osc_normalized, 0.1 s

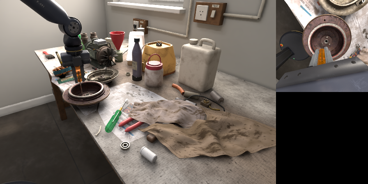R 551 32 121, 0 0 -100, 98 -19 0, 19. Base. Camera 348 -702 461, 50 71 -49, 82 -58 0

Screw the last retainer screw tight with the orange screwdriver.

[0.002, 0.000, 0.000, 0.003, -0.003, -0.357, 1.00, 0.000, 0.000, 0.000]
